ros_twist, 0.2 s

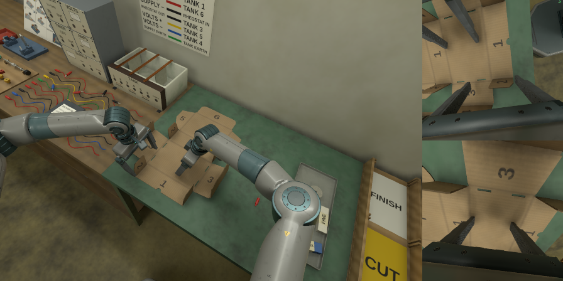R 681 81 878, 5 32 -95, -99 15 0, 103. L 607 235 911, 13 -11 -99, -98 14 -14, 128. Base. Camera 244 -118 1687, 59 14 -80, 36 -93 10

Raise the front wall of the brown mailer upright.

right_twist: {linear: {x: 0.000, y: 0.000, z: 0.000}, angular: {x: 0.00, y: 0.00, z: 0.00}}
right_gripper: {position: 0.104}
left_twist: {linear: {x: 0.063, y: -0.010, z: 0.085}, angular: {x: 0.00, y: 0.00, z: 0.00}}
left_gripper: {position: 0.128}
cmd_vel: {linear: {x: 0.000, y: 0.000}, angular: {z: 0.00}}
